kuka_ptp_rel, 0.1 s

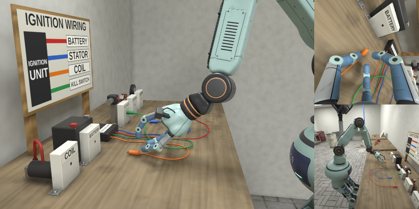R joints -24 31 128 40 -41 45, 511 135 45, 76 -8 -64, 23 -89 38, 30, tips 0 -23 146, 20 12 146, -20 12 147. Torso joints 276. Base. Camera 363 813 317, 16 -96 -23, -99 -17 0

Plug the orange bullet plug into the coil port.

PTP_REL {A1 0.56, A2 1.42, A3 -1.38, A4 -0.74, A5 0.09, A6 0.28}
GRIP(30.8)
